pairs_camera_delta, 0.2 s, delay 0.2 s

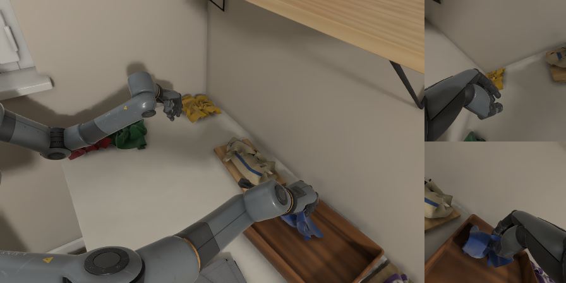R 228 179 788, 21 64 74, 79 -55 26, 0, tips 17 42 121, 24 57 124, 6 58 124, -13 53 121. L -141 -98 1074, 4 69 73, -49 65 -58, 10, tips 17 -33 124, 25 -60 125, 6 -60 125, -14 -61 121. Camera 740, 3 -77 -64

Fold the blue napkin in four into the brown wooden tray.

R: position x=+2 y=-15 z=-10 rotation rx=-0.5 ry=-0.7 rz=+0.8 thumb thumb_x=+1 thumb_y=+12 thumb_z=-5 index index_x=-1 index_y=-10 index_z=-4 middle middle_x=+0 middle_y=-4 middle_z=-2 ring ring_x=+0 ring_y=+0 ring_z=+0 | L: position x=+0 y=+0 z=+0 grip=+1 thumb thumb_x=+0 thumb_y=+0 thumb_z=+0 index index_x=+0 index_y=-1 index_z=+0 middle middle_x=+0 middle_y=+0 middle_z=+0 ring ring_x=+0 ring_y=+0 ring_z=+0
